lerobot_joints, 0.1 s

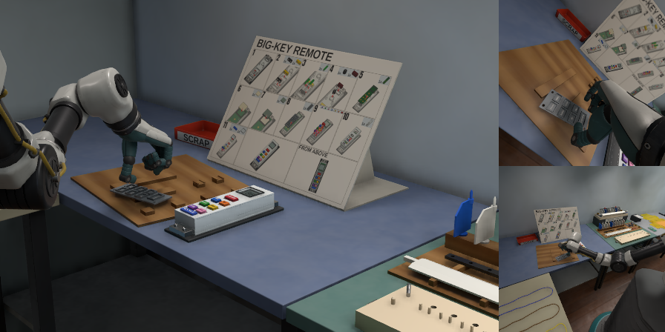R joints 39 0 66 -22 -72 37, 634 -285 48, -1 1 -100, 81 -58 -1, 32, tips 15 14 108, 16 79 109, 6 44 74, -10 40 66, -22 39 59. Torso joints 331. Base. Camera -866 -582 582, 95 6 -32, 6 -100 -1
{"j1.pos": 38.9, "j2.pos": -0.3, "j3.pos": 65.7, "j4.pos": -21.6, "j5.pos": -72.2, "j6.pos": 36.7, "grip.pos": 33, "thumb_x.pos": 15.4, "thumb_y.pos": 14.4, "thumb_z.pos": 108.0, "index_x.pos": 15.6, "index_y.pos": 79.0, "index_z.pos": 108.9, "middle_x.pos": 6.0, "middle_y.pos": 43.8, "middle_z.pos": 74.4, "ring_x.pos": -9.7, "ring_y.pos": 40.1, "ring_z.pos": 65.7, "little_x.pos": -21.6, "little_y.pos": 39.3, "little_z.pos": 59.2, "t1.pos": 331.0, "forward.pos": 0.0, "left.pos": 0.0, "turn_left.pos": 0.0}

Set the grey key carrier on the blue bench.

{"j1.pos": 40.1, "j2.pos": -0.6, "j3.pos": 60.8, "j4.pos": -23.2, "j5.pos": -69.1, "j6.pos": 39.7, "grip.pos": 33, "thumb_x.pos": 15.3, "thumb_y.pos": 14.2, "thumb_z.pos": 107.7, "index_x.pos": 15.4, "index_y.pos": 79.0, "index_z.pos": 108.8, "middle_x.pos": 6.0, "middle_y.pos": 43.8, "middle_z.pos": 74.3, "ring_x.pos": -9.7, "ring_y.pos": 40.1, "ring_z.pos": 66.5, "little_x.pos": -21.6, "little_y.pos": 39.3, "little_z.pos": 60.0, "t1.pos": 330.9, "forward.pos": 0.0, "left.pos": -0.1, "turn_left.pos": 0.0}
